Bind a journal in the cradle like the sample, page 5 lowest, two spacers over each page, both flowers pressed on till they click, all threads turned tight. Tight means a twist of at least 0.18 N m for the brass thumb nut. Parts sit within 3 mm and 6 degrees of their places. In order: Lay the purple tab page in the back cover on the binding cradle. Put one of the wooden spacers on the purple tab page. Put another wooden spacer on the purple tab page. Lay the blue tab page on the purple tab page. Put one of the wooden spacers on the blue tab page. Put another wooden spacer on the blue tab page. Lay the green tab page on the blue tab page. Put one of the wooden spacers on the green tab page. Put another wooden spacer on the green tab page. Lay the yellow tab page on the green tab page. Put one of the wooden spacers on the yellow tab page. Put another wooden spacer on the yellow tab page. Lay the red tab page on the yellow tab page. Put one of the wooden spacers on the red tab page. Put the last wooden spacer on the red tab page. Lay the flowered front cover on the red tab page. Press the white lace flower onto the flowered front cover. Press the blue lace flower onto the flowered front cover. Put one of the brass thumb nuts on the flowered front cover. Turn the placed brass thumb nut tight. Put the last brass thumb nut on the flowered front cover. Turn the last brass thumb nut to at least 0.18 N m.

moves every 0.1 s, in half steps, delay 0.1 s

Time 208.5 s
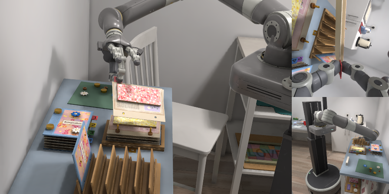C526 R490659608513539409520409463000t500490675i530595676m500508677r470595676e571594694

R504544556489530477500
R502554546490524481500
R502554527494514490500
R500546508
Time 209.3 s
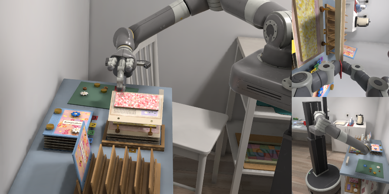C526 R491673620499530405497405470000t500490675i530595676m500508677r470595677e577604698

R500504500
R498514502
R498524502
R498524500
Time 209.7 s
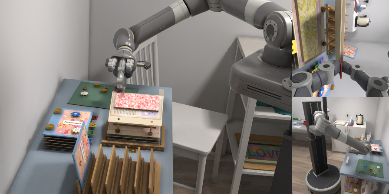C526 R491676620499530405497405470000t500490675i530595676m500508677r470595677e576607698

R500518500504500501500
R500514500506500501500
R500514498508500500500
R500516498508500500500
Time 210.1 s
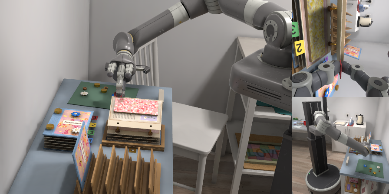C526 R491679620499532405497405468000t500490675i530595676m500508677r470595677e576607698

R500512500506500499500
R500506502
hold
hold
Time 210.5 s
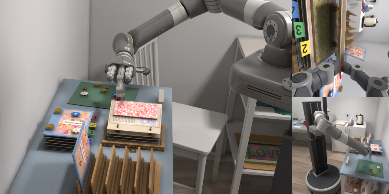C526 R490682620499536407497407464000t500490675i530595676m500508677r470595677e575606697

R500498500512500501500
R500496498522500501500
R501496494525500499500
R501498496525500499500t500520490m500468482
